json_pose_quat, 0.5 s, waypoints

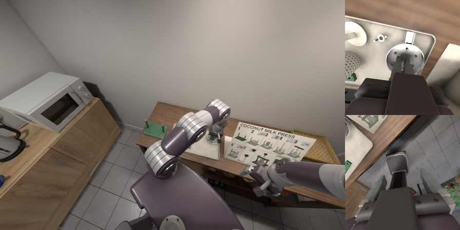R 321 -140 264, 0 0 -100, 0 -100 0, 94. L 515 146 30, -1 1 -100, 53 -85 -1, 11. Base. Head 47 52. Camera -6 55 877, 42 45 -79, 73 -68 0
{"right": {"position": [0.321, -0.140, 0.264], "rotation": [0.000, 1.000, 0.000, -0.001], "gripper": 0.094}, "left": {"position": [0.515, 0.146, 0.030], "rotation": [0.003, -0.961, -0.277, 0.002], "gripper": 0.011}, "base": [0.000, 0.000, 0.000], "head": [0.821, 0.909]}

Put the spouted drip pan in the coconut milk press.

{"right": {"rotation": [0.001, 1.000, 0.000, 0.000]}, "left": {"position": [0.541, 0.161, 0.076], "rotation": [0.000, -0.962, -0.273, 0.001], "gripper": 0.031}, "head": [0.810, 0.907]}
